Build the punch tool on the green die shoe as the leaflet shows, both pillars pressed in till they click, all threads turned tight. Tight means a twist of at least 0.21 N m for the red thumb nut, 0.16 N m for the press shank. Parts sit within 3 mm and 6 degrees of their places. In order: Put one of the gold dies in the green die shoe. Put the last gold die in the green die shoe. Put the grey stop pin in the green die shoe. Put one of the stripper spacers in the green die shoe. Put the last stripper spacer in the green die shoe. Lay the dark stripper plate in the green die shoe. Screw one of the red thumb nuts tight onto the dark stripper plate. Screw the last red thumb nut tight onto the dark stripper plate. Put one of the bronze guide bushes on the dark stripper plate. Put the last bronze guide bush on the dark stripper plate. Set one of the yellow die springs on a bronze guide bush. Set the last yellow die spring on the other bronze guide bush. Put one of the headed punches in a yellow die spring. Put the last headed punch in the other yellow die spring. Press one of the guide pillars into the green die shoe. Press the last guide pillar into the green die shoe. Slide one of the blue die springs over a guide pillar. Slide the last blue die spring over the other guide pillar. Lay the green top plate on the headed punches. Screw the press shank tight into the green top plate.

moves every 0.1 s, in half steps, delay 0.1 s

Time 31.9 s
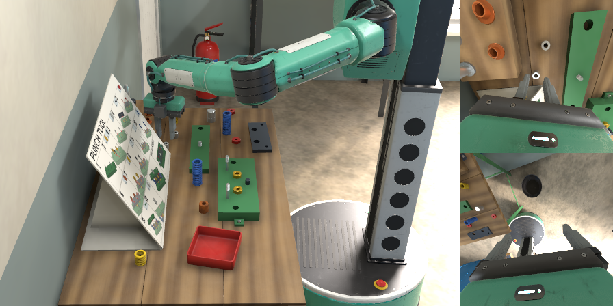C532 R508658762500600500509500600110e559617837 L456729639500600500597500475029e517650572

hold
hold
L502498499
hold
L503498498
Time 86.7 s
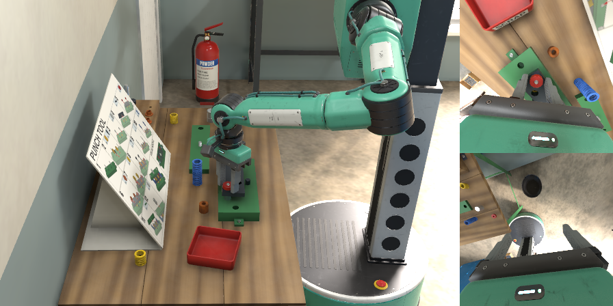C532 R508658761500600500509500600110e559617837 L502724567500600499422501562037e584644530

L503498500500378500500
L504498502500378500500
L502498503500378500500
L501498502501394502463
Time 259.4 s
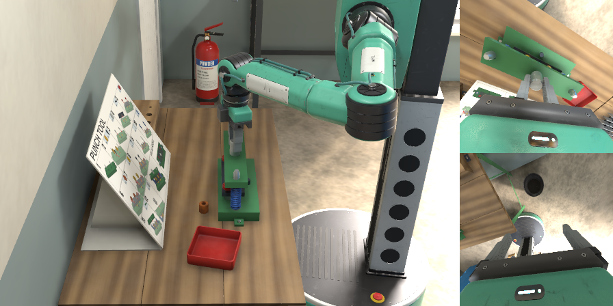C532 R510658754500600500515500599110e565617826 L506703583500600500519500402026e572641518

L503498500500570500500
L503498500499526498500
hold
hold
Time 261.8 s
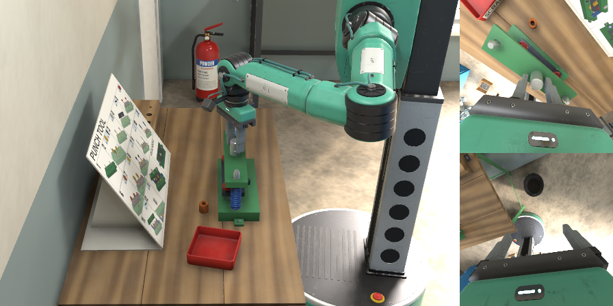C532 R509658754500600500515500599110e565617826 L506704583501600500439500579036e572641518

L503496500498378501500
L503498500500378500500
L503498500500380500500
L503498500498396501464
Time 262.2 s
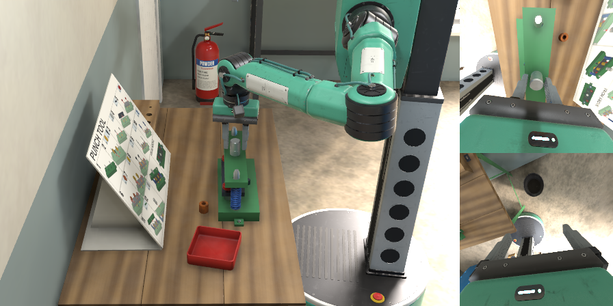C532 R510658754500600500515500599110e565617826 L506704583501600501400501502036e572641518

L501498502498478501500
L503498500500568500500
L503498500502612499500
L503498500500622500500
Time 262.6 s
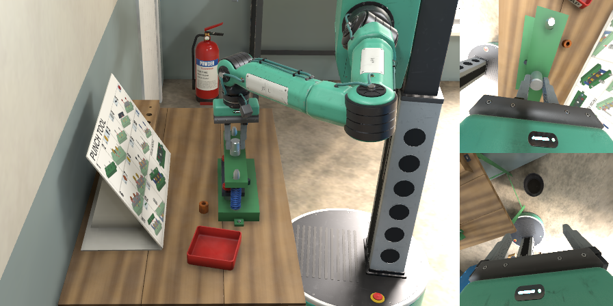C532 R509658754500600500515500599110e565617826 L506703583501600500400501505026e572641518

L503498500503622500500
L503498500503620500500
L503498500502622499500
L503498500502622499500
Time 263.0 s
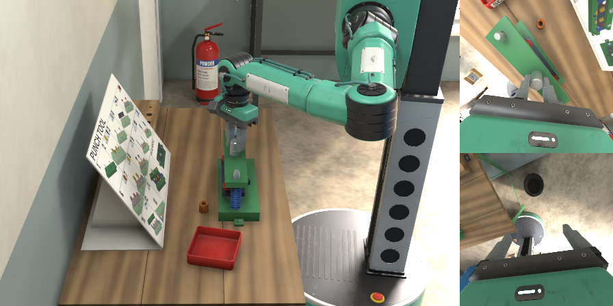C532 R510658754500600500515500599110e565617826 L506704583500600500441500581026e572641518

L503498500502622499500
L503498500502622499500
L503498500502622499500
L503498500502622499500
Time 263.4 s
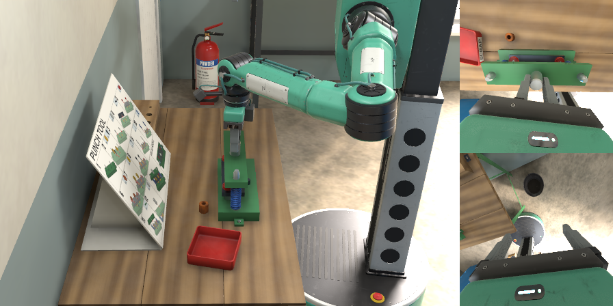C532 R510658754500600500515500599110e565617826 L506704583500600500526500597026e572641518

L503498500502622499500
L503498500502622499500
L503498500502624499500
L503498500502624499500
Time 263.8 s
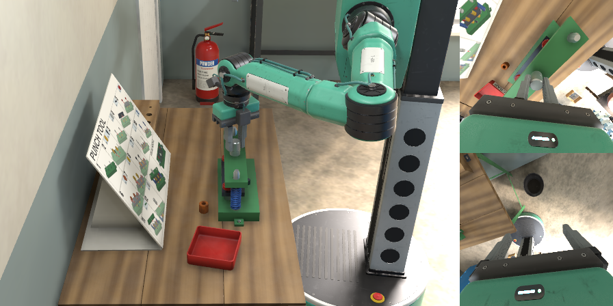C532 R510658754500600500515500599110e565617826 L506704583500600500592500540026e572641518

L503498500502622499500
L503498500502620499500
L503498500502622499500
L503498500502622499500
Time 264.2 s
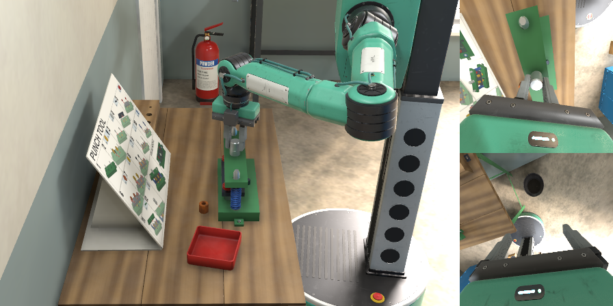C532 R510658754500600500515500599110e565617826 L506704583500600500589500454026e572641518

L503498500500624500500
L503498500500620500500
L503498500500622500500
L503498500500614500500
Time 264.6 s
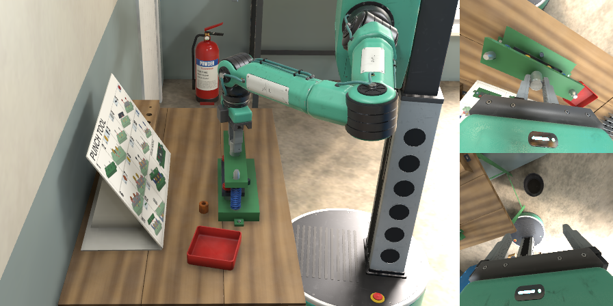C532 R510658754500600500515500599110e565617826 L506704583500600501520501402026e573640518

L503498500499574498500
L503498500499528498500
hold
hold
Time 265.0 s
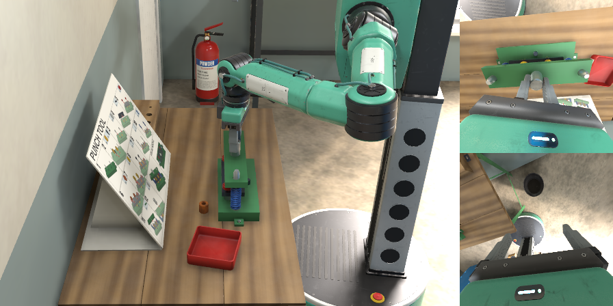C532 R509658754500600500515500599110e565617826 L506704583500600501476501403026e572641518

L503498500500450500510
L503498500499400498500
L503498500499378498500
L503498500497380500500
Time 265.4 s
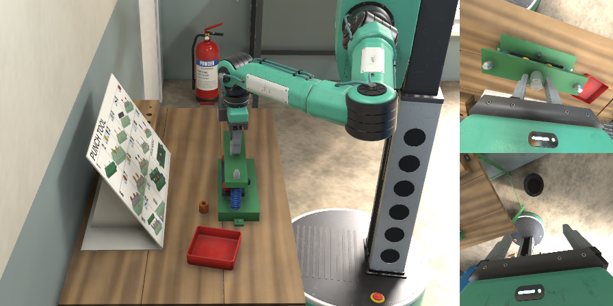C532 R510658754500600500515500599110e565617826 L506704583501600501511501401036e572641518

L503498500498380501500
L503498500500378500500
L503498500500378500500
L503498500499376498500
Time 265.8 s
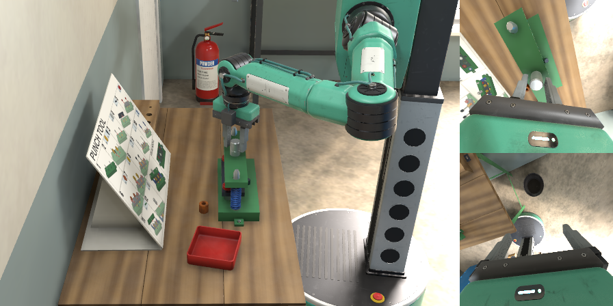C532 R510658754500600500515500599110e565617826 L506704583500600501589500455036e573640518

L501498502499378498500
L501498502498378501500
L503498500498376501500
L503498500500378500500
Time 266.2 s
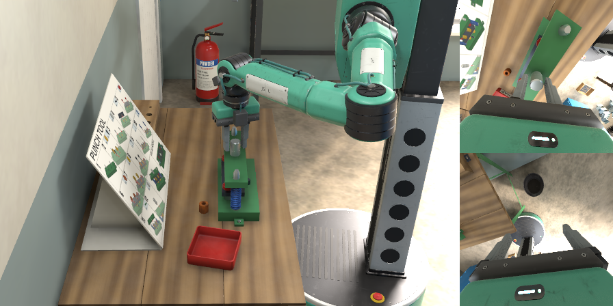C532 R509658754500600500515500599110e565617826 L506704583500600500591500542036e572641518

L503498500500378500500
L503498500499378498500
L503498500499378498500
L501498502500380500500
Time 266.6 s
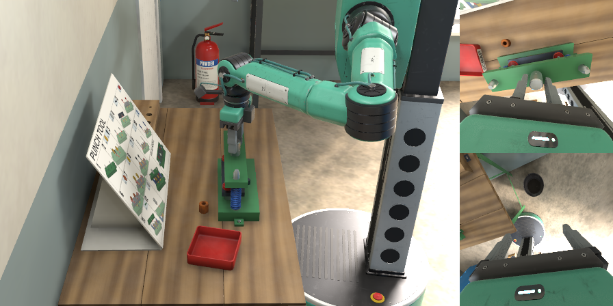C532 R510658754500600500515500599110e565617826 L506704583501600500524500597036e572641518

L503498500498378501500
L503498500498378501500
L503498500500378500500
L503498500500380500500
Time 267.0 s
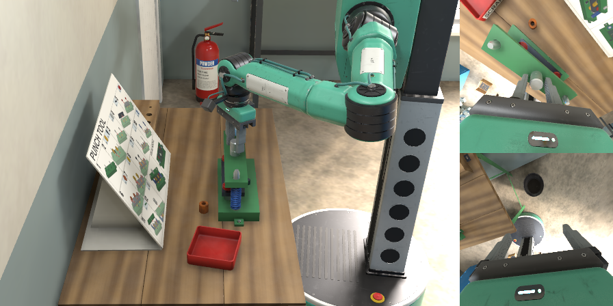C532 R510658754500600500515500599110e565617826 L506704583500600500439500579036e572641518

L503498500500378500500
L503500500500380500500
L503498500500378500500
L503498500497394500464
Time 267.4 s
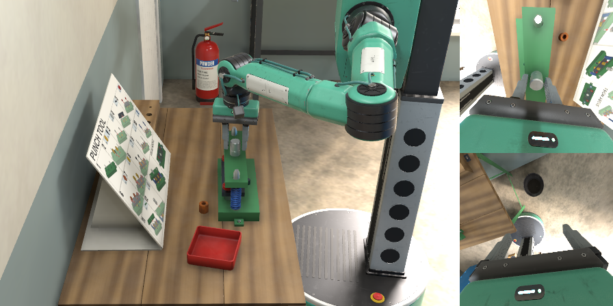C532 R510658754500600500515500599110e565617826 L506704583501600501400501503036e572641518

L501498502498476501500
L501498502500568500500
L503498500501614502500
L503500500503622500500
